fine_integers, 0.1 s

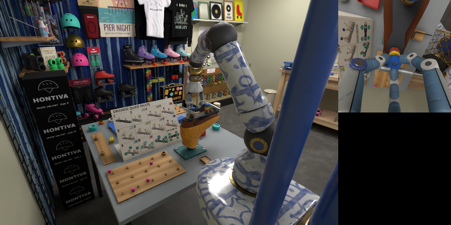R 521 -102 1054, 0 0 -100, -96 29 0, 21, tips 0 -18 146, 15 10 146, -18 9 145. Base. Camera -185 500 1424, 77 -49 -40, -53 -85 0
52123,-10186,105443,-18669,25196,31,2126,0,-1831,14650,1498,972,14596,-1762,885,14464,0,0,0

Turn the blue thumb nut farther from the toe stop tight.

52132,-10181,105420,-18779,25116,32,612,0,-1031,14350,598,572,14196,-962,285,14064,5,6,1
